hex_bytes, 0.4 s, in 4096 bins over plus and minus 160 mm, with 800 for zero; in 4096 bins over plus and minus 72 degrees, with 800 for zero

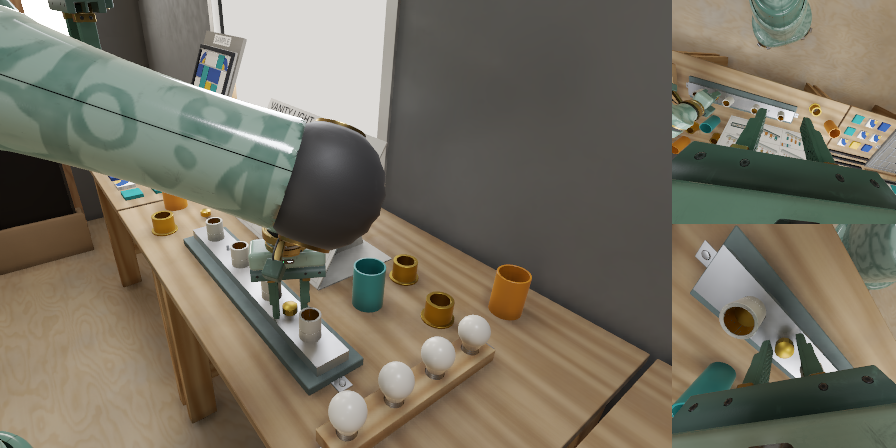R -64 451 545, 1 100 1, -99 1 -13, 33. L -356 104 660, 0 100 0, -65 0 76, 48. Base. Camera 1298, 1 48 88, 100 -2 0

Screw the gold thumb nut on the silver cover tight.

7F58037FE7FD7FA613B21800800800800800800901800800800
